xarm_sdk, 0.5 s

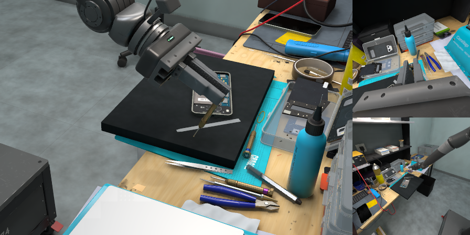R 858 -66 132, 90 -4 -44, -4 -100 0, 13. Camera 1056 -688 532, -32 76 -57, 91 42 4
arm.set_servo_cartesian([858.3, -65.6, 131.8, 179.8, -63.8, -2.3])
arm.set_gripper_position(102)

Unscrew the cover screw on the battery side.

arm.set_servo_cartesian([853.0, -65.5, 130.1, 180.5, -72.5, -2.9])
arm.set_gripper_position(83)
